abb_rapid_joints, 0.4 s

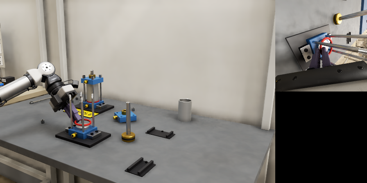R joints -101 62 71 92 77 95 160, 608 328 65, 34 -59 -73, 36 -63 68, 7. Torso joints 674. Base. Camera 330 -659 430, 46 85 -25, 88 -48 0
MoveAbsJ [-101.0,61.7,70.9,92.3,76.7,95.5,159.6], vmax, fine, tool0;
g_MoveTo 7.1;
Set_torso [674.1];
Set_base [0.0,0.0,0.0];

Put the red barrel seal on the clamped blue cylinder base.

MoveAbsJ [-101.2,61.1,71.7,92.0,77.5,95.1,160.5], vmax, fine, tool0;
g_MoveTo 0.3;
